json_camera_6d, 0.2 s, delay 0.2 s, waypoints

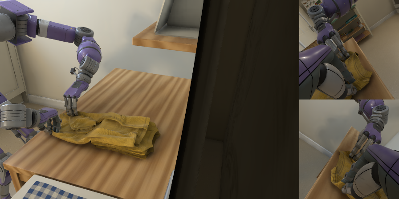R -376 116 939, 6 71 70, 30 -68 67, 0, tips 15 38 125, 22 50 126, 6 50 126, -12 47 122. L -336 54 1051, -12 96 24, 28 -20 94, 0, tips 15 -37 125, 21 -52 126, 4 -50 127, -13 -47 121. Base. Camera 592, 3 -87 -49
{"right": {"position": [-0.376, 0.116, 0.939], "rotation": [-0.953, -0.172, 0.248, 0.297, -0.684, 0.667], "gripper": 0.000, "thumb": [0.015, 0.038, 0.125], "index": [0.022, 0.050, 0.126], "middle": [0.006, 0.050, 0.126], "ring": [-0.012, 0.047, 0.122]}, "left": {"position": [-0.336, 0.054, 1.051], "rotation": [-0.953, -0.176, 0.246, 0.279, -0.197, 0.940], "gripper": 0.000, "thumb": [0.015, -0.037, 0.125], "index": [0.021, -0.052, 0.126], "middle": [0.004, -0.050, 0.127], "ring": [-0.013, -0.047, 0.121]}, "base": [0.000, 0.000, 0.000]}

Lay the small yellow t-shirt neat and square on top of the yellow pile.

{"right": {"position": [-0.376, 0.108, 0.928], "rotation": [-0.958, -0.172, 0.230, 0.282, -0.715, 0.640], "gripper": 0.000, "thumb": [0.020, 0.076, 0.104], "index": [0.018, 0.026, 0.113], "middle": [0.005, 0.037, 0.118], "ring": [-0.012, 0.046, 0.122]}, "left": {"position": [-0.338, 0.045, 1.042], "rotation": [-0.957, -0.176, 0.231, 0.259, -0.160, 0.952], "gripper": 0.000, "thumb": [0.020, -0.076, 0.104], "index": [0.019, -0.029, 0.114], "middle": [0.005, -0.035, 0.119], "ring": [-0.013, -0.047, 0.121]}, "base": [0.000, 0.000, 0.000]}
